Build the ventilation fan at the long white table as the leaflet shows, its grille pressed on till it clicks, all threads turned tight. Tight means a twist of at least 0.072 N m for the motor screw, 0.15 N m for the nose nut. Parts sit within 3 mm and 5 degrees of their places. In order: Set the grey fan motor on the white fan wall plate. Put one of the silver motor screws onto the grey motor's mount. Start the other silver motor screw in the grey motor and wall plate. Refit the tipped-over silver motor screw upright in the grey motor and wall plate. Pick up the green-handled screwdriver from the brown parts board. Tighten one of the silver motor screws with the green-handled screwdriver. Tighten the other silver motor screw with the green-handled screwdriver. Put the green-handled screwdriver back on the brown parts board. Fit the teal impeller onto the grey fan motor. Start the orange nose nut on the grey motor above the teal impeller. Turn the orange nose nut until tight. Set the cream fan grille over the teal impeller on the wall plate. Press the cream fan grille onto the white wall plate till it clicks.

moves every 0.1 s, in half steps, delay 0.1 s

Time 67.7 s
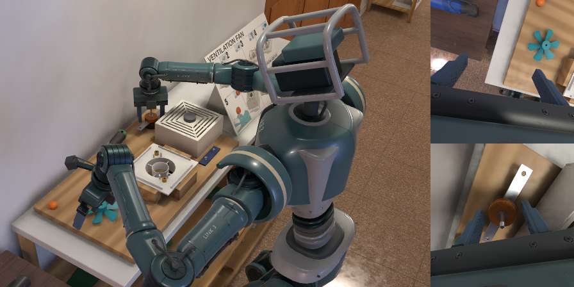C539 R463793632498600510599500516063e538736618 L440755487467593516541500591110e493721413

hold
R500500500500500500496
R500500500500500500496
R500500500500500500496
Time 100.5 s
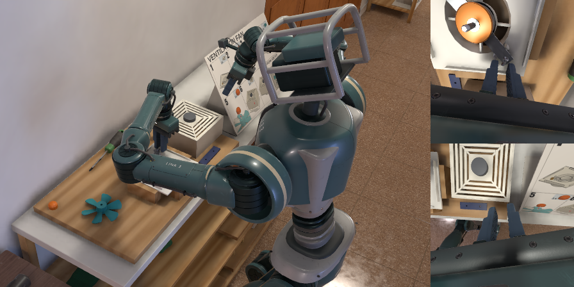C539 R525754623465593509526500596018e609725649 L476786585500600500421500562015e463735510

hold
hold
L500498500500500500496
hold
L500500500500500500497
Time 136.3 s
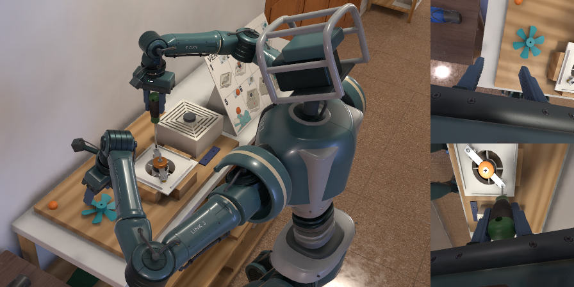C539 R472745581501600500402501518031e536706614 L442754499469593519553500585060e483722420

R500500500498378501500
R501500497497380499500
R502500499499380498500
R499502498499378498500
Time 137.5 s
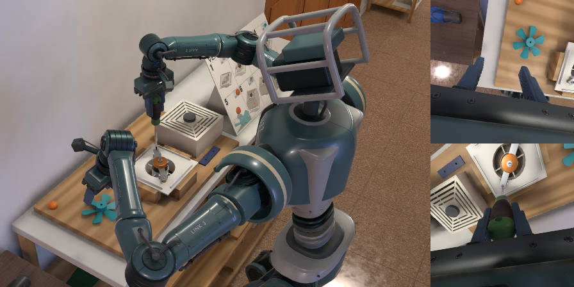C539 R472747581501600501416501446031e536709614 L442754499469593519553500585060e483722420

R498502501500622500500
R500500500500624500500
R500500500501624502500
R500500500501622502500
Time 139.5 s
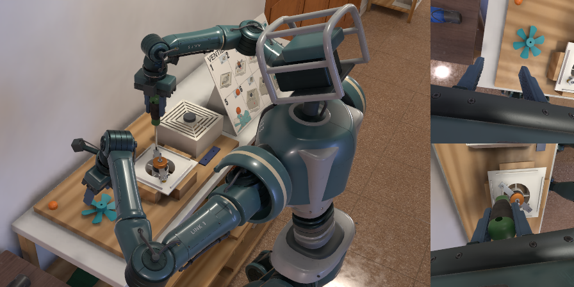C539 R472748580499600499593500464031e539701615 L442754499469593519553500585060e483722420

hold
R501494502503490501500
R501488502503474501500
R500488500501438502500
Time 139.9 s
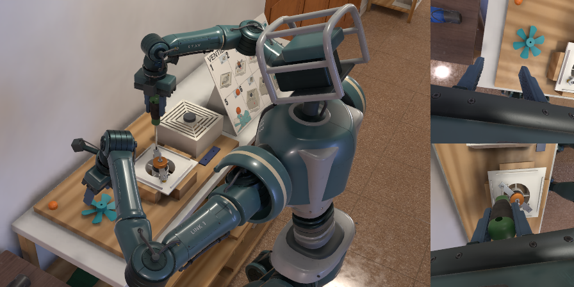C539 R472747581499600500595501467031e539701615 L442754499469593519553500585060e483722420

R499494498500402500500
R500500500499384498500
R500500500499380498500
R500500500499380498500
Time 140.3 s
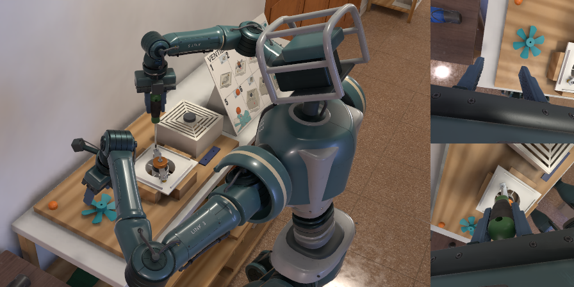C539 R472746581499600500594501535031e539702615 L442754499469593519553500585060e483722420

R500500500500380500500
R500500500500378500500
R500500500499378498500
R500498500499380498500
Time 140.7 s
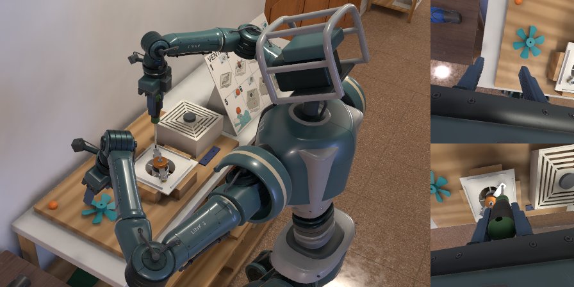C539 R472746581499600499533501594031e538704615 L442754499469593519553500585060e483722420

R500500500499380498500
R499500498497380499500
R499500498497380499500
R500500500500380500500
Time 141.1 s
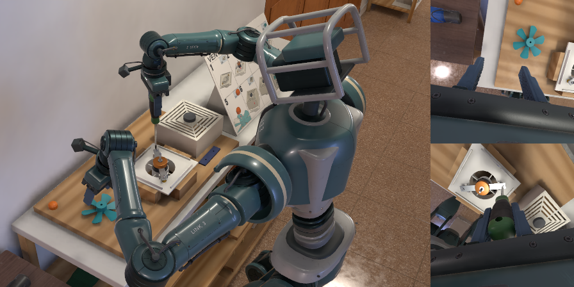C539 R472746581501600499450502587031e537706615 L442754499469593519553500585060e483722420

R500500500500378500500
R500498500499380498500
R500498500499380498500
R500500500499380498500
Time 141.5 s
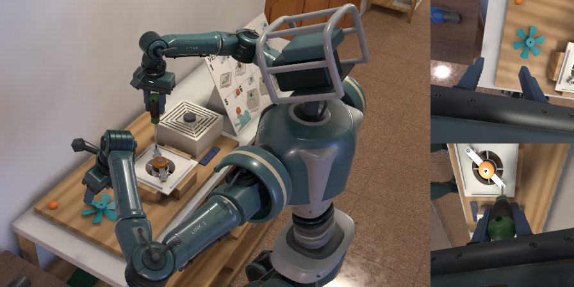C539 R472746581501600500402501517031e536707614 L442754499469593519553500585060e483722420

R500500500499380498500
R499500498499378498500
R499500498500378500500
R500502500500378500500
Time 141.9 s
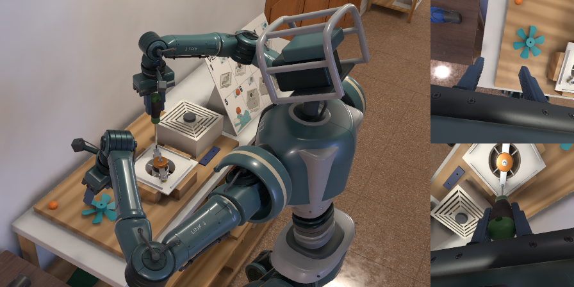C539 R472746581501600501423501436031e536708614 L442754499469593519553500585060e483722420

R501502502499388498500
R502508499499428498500
R500512500500480500500
R500510500500544500500
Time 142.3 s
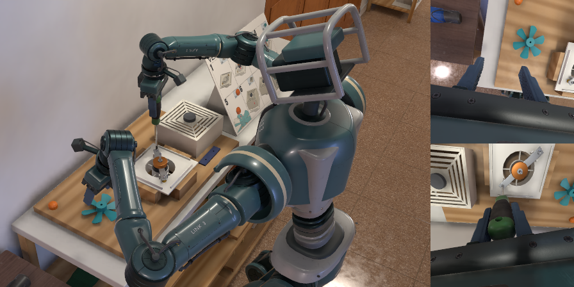C539 R472747581500600501476501403031e536709614 L442754499469593519553500585060e483722420

R500504500500592500500
R500504500501618502500
R500504500501624502500
R500504500500624500500
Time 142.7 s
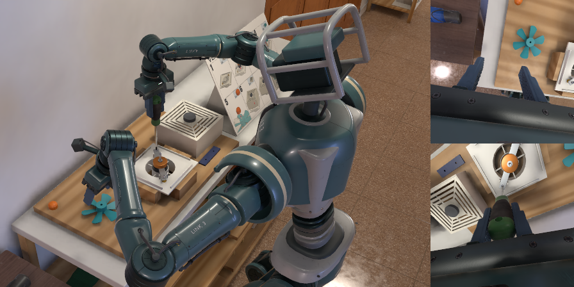C539 R472748581501600501422501437031e536709615 L442754499469593519553500585060e483722420

R498504501500624500500
R500504500500624500500
R500504500501624502500
R500504500501626502500
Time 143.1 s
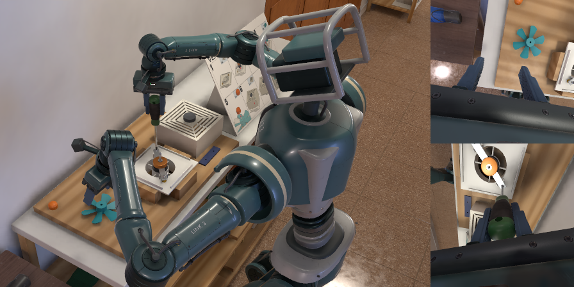C539 R472748581501600500402501520031e536709614 L442754499469593519553500585060e483722420

R500504500501624502500
R500504500501624502500
R500504500501624502500
R500504500501624502500
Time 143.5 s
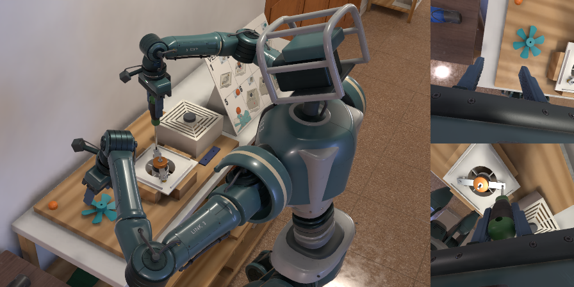C539 R472748581501600499453501588031e537708615 L442754499469593519553500585060e483722420

R498504501501624502500
R498504501501624502500
R498504501501624502500
R500504500502626503500
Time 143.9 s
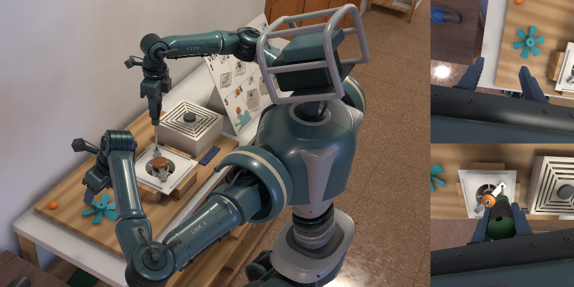C539 R472748581500600499538501592031e537706615 L442754499469593519553500585060e483722420

R500504500502626503500e505482501
R498504501501626502500
R498504501501626502500
R497504499503624501500
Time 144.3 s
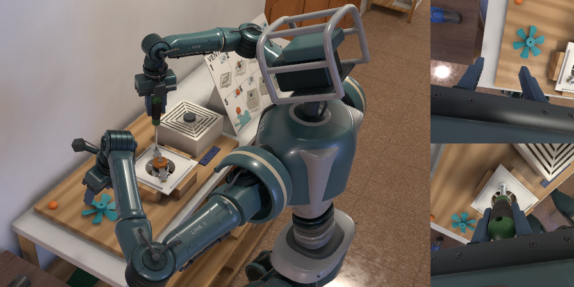C539 R472748581499600499596501528031e538703616 L442754499469593519553500585060e483723420

R498504501503614501500
R498504501503574501500
R498504501501532502500
hold
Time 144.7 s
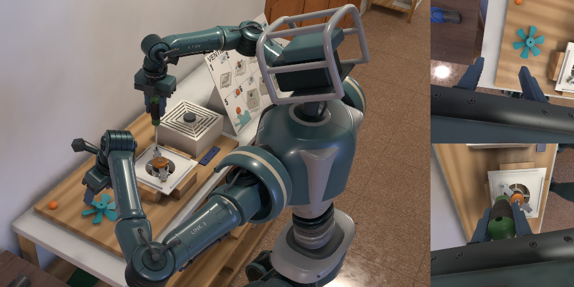C539 R472748581499600500593501464031e539701615 L442754499469593519553500585060e483723420

hold
R498496501501490502500
R498488501500474500500
R499488503500438500500
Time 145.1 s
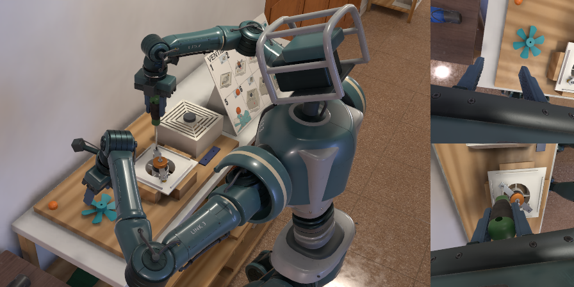C539 R472747581499600500594501467031e539701615 L442754499469593519553500585060e483723420

R500494500500402500500
R500500500500382500500
R500500500500378500500
R500500500500380500500
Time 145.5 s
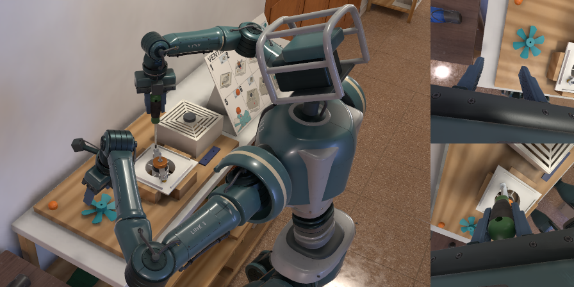C539 R472746581499600500593501536031e538702615 L442754499469593519553500585060e483723420

R500498500499380498500
R500500500499380498500
R500500500499380498500
R500500500500378500500
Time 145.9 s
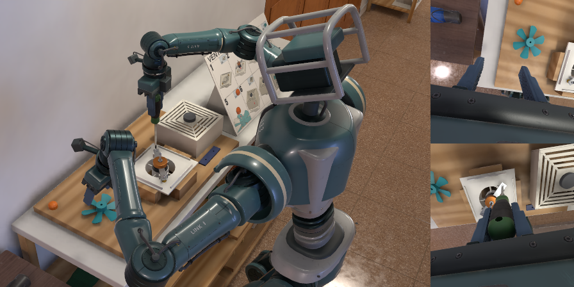C539 R472746581500600499534501594031e538705615 L442754499469593519553500585060e483723420

R500500500499378498500
R499500498499380498500
R500500500499380498500
R500500500497380499500
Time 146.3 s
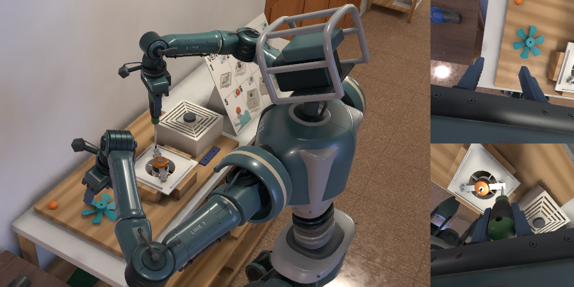C539 R472746581501600499450501587031e537706615 L442754499469593519553500585060e483723420

R500498500497378499500
R500498500500380500500
R500500500500378500500
R499500498499380498500
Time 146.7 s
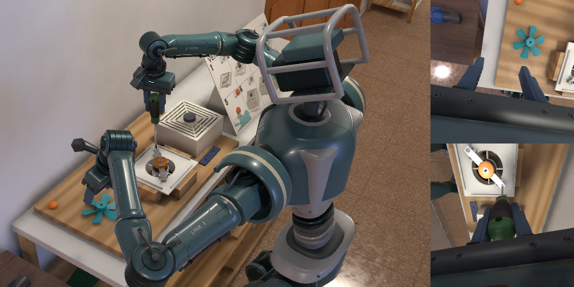C539 R472746581501600500402501518031e536708615 L442754499469593519553500585060e483723420

R499500498499380498500
R500500500499380498500
R502500499499378498500e503492501
R500500500499378498500
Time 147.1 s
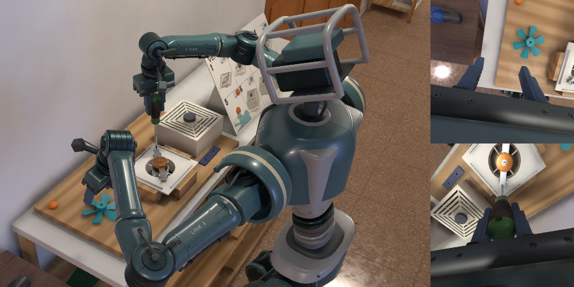C539 R472746581501600501430501428031e536708614 L442754499469593519553500585060e483722420

R500502500500386500500e504492502
R500510500500428500500
R500512500500480500500
R500510500500544500500
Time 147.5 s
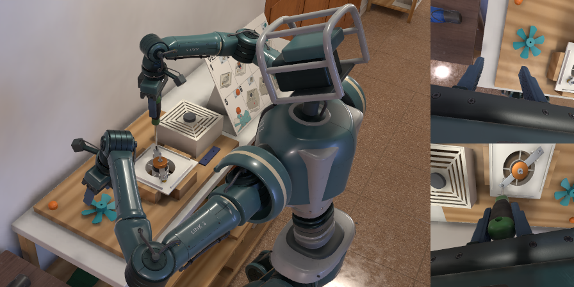C539 R472747581500600501477501403031e537707615 L442754499469593519553500585060e483722420

R500506500500594500500
R500504500501620502500
R500504500500624500500
R500504500500624500500
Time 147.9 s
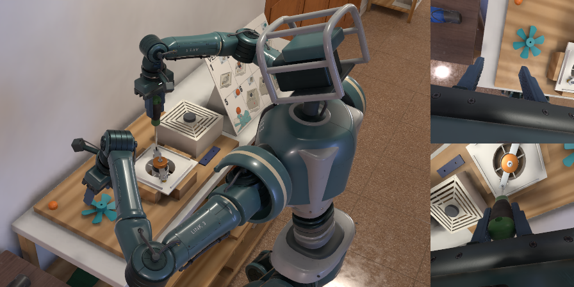C539 R472748581501600501423501437031e537707615 L442754499469593519553500585060e483722420

R500504500500624500500
R500504500501626502500
R500504500501626502500
R500504500501624502500
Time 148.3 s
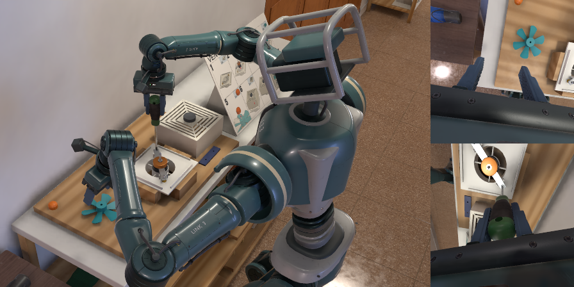C539 R472748581501600500402501520031e537706614 L442754499469593519553500585060e483722420

R500504500499626503500
R500504500499626503500
R498504501499624503500e506486503
R497504499501624502500
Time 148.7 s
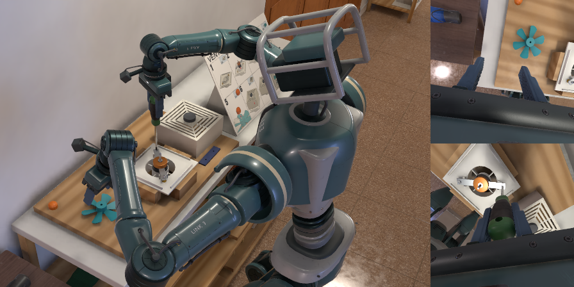C539 R472748581501600499454501589031e538705615 L442754499469593519553500585060e483722420

R497504499501624502500
R497504499501624502500
R498504501501624502500
R498504501502626503500
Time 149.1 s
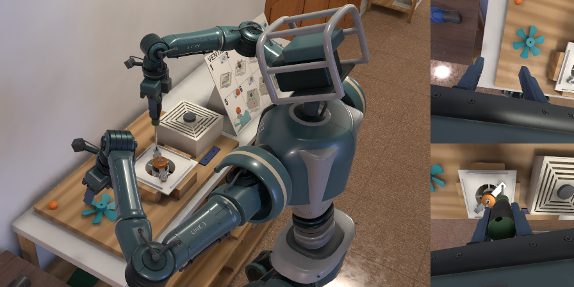C539 R472748581500600499548501587031e539701615 L442754499469593519553500585060e483723420

R498504501502626503500
R498504501502624503500
R498504501503624501500
R498504501503626501500
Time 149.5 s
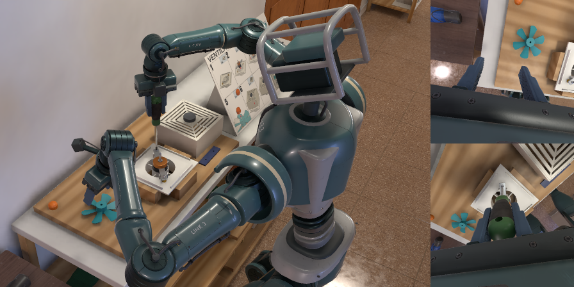C539 R472748581499600499596501529031e539699615 L442754499469593519553500585060e483723420

R498504501503618501500
R498504501503576501500
R498504501503530501500
hold
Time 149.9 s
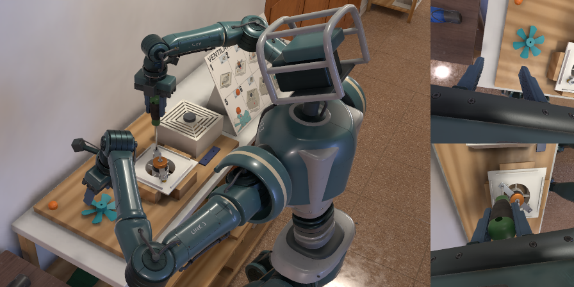C539 R472748580499600500593500464031e540696613 L442754499469593519553500585060e483723420

hold
R499496503501492502500
R499490503501476502500
R499488503500438500500
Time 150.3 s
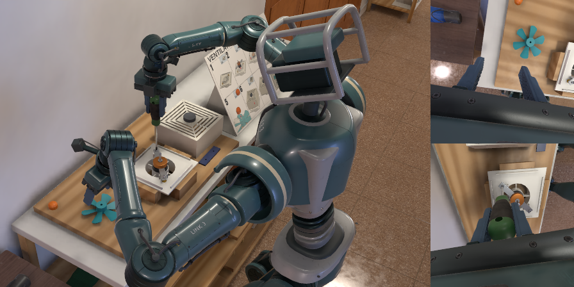C539 R472748581499600500594501467031e540696613 L442754499469593519553500585060e483723420

R500492500500402500500
R500498500500384500500
R500500500500380500500
R500502500499378498500
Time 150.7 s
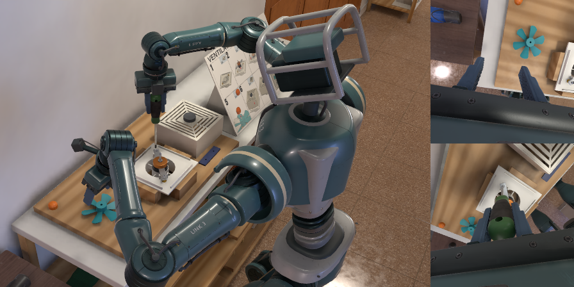C539 R472746581499600500594501535031e540698614 L442754499469593519553500585060e483723420

R500500500499380498500
R500500500499378498500
R500500500500380500500
R499500498500380500500
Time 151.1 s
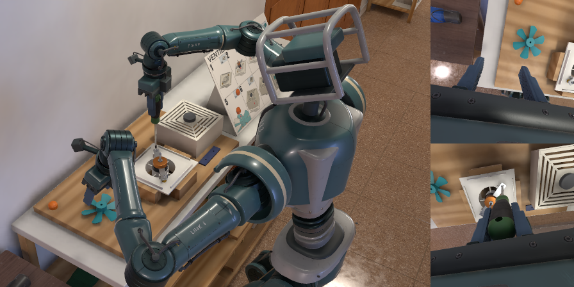C539 R472746581500600499523501597031e539702615 L442754499469593519553500585060e483723420

R499500498499380498500
R500500500499380498500
R500500500499378498500
R500500500499378498500
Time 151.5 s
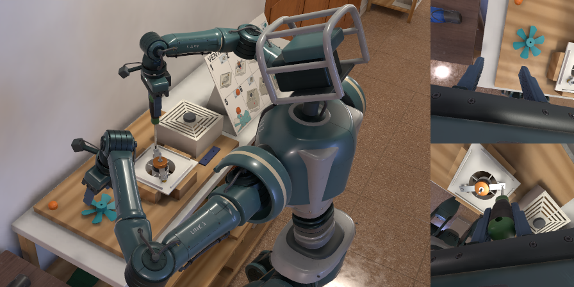C539 R472746581500600499450501587031e538704615 L442754499469593519553500585060e483723420

R500500500499378498500
R500498500497380499500
R500498500497380499500
R500500500500380500500
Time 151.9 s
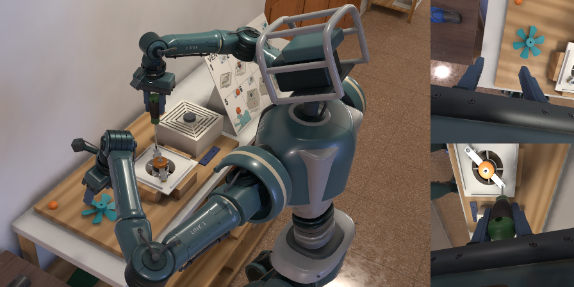C539 R472746581501600499402501517031e537706614 L442754499469593519553500585060e483723420

R499502498500378500500
R501500497499378498500
R500498500499380498500
R500500500500380500500
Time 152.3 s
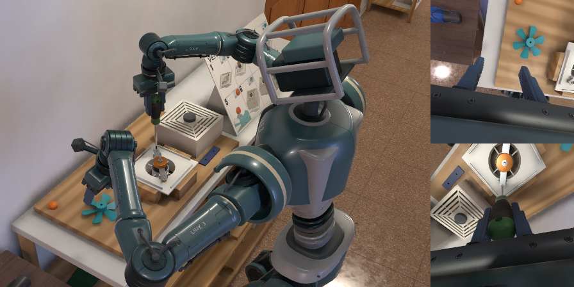C539 R472746581501600501423501436031e536707614 L442754499469593519553500585060e483723420

R500504500499386498500
R502510499499428498500
R500512500500480500500
R500508500501544502500
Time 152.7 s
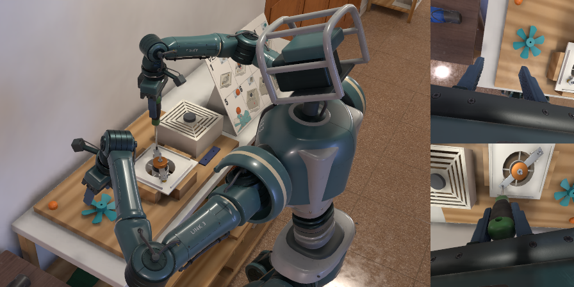C539 R472748581500600501476501403031e536709615 L442754499469593519553500585060e483723420

R500506500500594500500
R498504501500618500500
R498504501500622500500e502490499
R500504500501624502500
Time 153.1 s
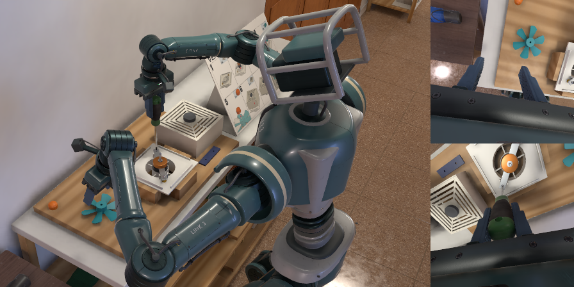C539 R472748581501600501423501436031e536708615 L442754499469593519553500585060e483723420

R500506500501624502500
R500506500501624502500
R500506500500624500500
R500506500500624500500
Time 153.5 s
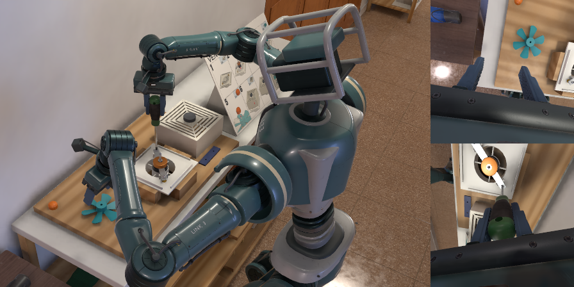C539 R472748581501600500402501519031e537706615 L442754499469593519553500585060e483722420

R500506500499624503500
R500506500499624503500
R498506501501624502500
R497506499501624502500
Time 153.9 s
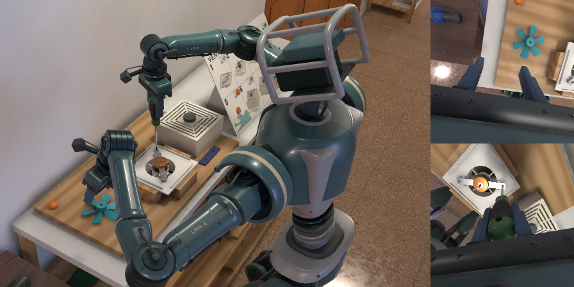C539 R472748581501600499452501588031e538705615 L442754499469593519553500585060e483722420

R497506499501626502500
R498506501501624502500e508484502
R498506501499624503500
R498506501502626503500
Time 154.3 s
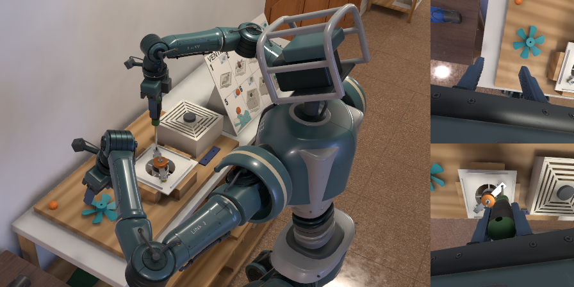C539 R472748581500600499537501593031e538703615 L442754499469593519553500585060e483722420

R497506499502624503500
R497506499501624502500
R498506501501626502500
R498506501503626501500
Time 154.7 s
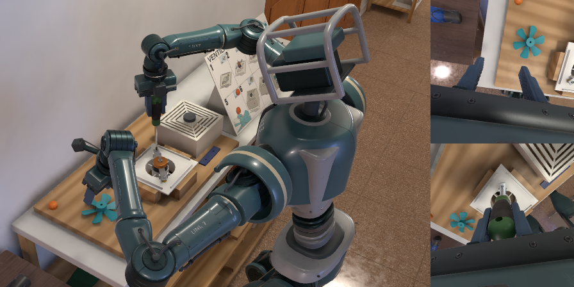C539 R472748581499600499595501530031e539700615 L442754499469593519553500585060e483722420

R498506501503616501500
R498506501503576501500
hold
hold
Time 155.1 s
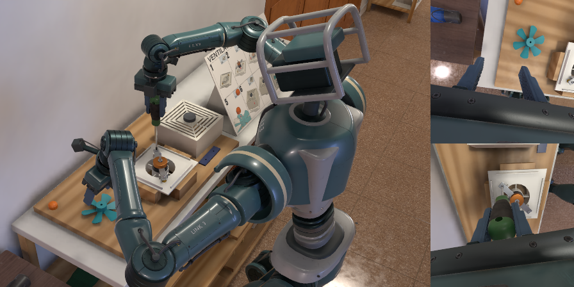C539 R472748580499600500594501465031e540697614 L442754499469593519553500585060e483722420

R499506503501502502500
hold
hold
R498498501502492499500
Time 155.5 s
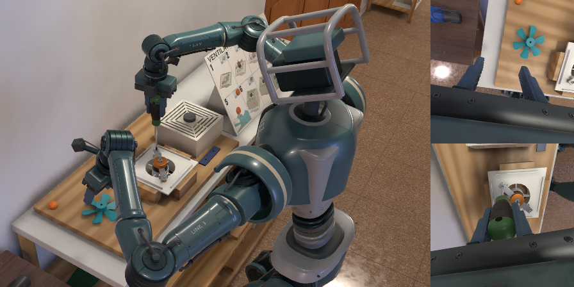C539 R472748581499600500594501465031e540697614 L442754499469593519553500585060e483722420

R498490501502476499500
R498488501500438500500
R500492500500402500500
R501500502500384500500
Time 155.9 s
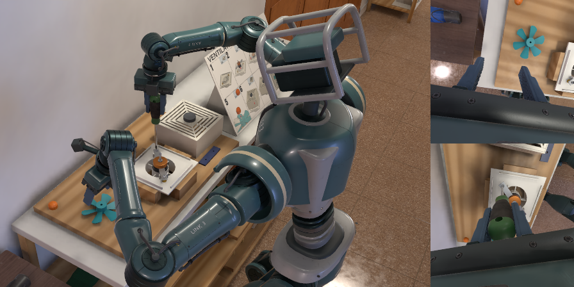C539 R472747581499600500600501495031e540697614 L442754499469593519553500585060e483722420

R500500500500378500500
R500500500499380498500
R500500500499380498500
R498500501499378498500
